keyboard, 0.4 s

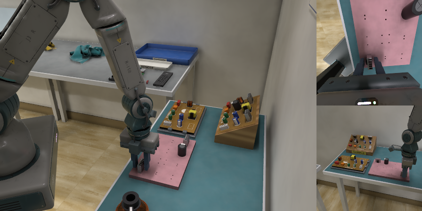R -64 580 643, 0 100 0, 94 0 -34, 29. Camera 616, -1 49 87, 100 2 0

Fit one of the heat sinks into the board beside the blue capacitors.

> x29
